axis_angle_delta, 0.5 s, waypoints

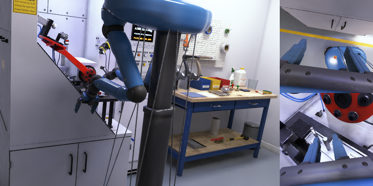R 669 -33 1034, 65 50 -57, 61 -79 1, 31. L 272 242 970, 42 6 -90, -12 -99 -12, 94. Base. Camera -1129 1011 1457, 74 -63 -21, -63 -77 11

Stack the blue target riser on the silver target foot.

right position: -3.3 -2.5 2.0; rotation: 0.96 -0.08 0.26 0.3; gripper: 6.6
left position: 0.0 -0.1 0.1; rotation: 0.04 -0.16 -0.99 0.5
